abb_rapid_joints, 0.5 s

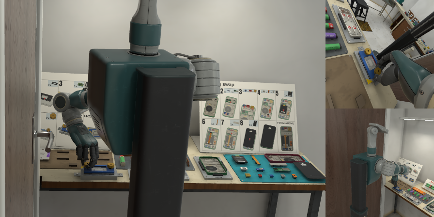R joints 71 1 -97 45 96 -108 -157, 509 -1 42, -3 -2 -100, -92 -40 4, 17, tips 14 29 124, 24 61 125, 6 60 125, -10 40 65, -21 39 59. Torso joints 776. Base. Camera -1098 444 768, 88 -39 -29, -38 -92 9
MoveAbsJ [70.7,0.8,-96.8,45.0,96.0,-107.6,-156.5], vmax, fine, tool0;
g_MoveTo 17.1;
Set_thumb [14.4,28.6,124.0];
Set_index [23.5,61.2,125.4];
Set_middle [6.0,60.2,124.7];
Set_ring [-10.2,40.3,65.1];
Set_little [-21.5,39.1,59.2];
Set_torso [776.1];
Set_base [0.0,0.0,0.0];

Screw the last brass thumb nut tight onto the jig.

MoveAbsJ [64.7,18.5,-83.7,59.7,108.6,-84.7,-104.6], vmax, fine, tool0;
g_MoveTo 0.6;
Set_thumb [18.5,54.7,114.7];
Set_index [21.7,47.3,120.0];
Set_middle [5.2,48.5,119.1];
Set_ring [-10.0,40.2,59.1];
Set_little [-20.4,40.2,54.8];
Set_torso [777.1];
Set_base [0.1,0.0,0.0];
